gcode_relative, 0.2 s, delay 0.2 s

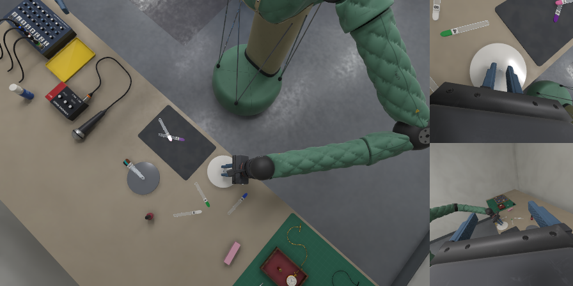R 675 -128 538, 23 97 -7, 97 -23 -3, 110. L 679 408 38, 42 -43 -80, -71 -71 0, 22. Camera 773 435 1071, -14 -13 -98, -72 69 1

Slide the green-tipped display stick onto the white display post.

T2 G91 G1 X25.4 Y-8.4 Z4.6 A-0.3 B-0.4 C-11.6 S22.1
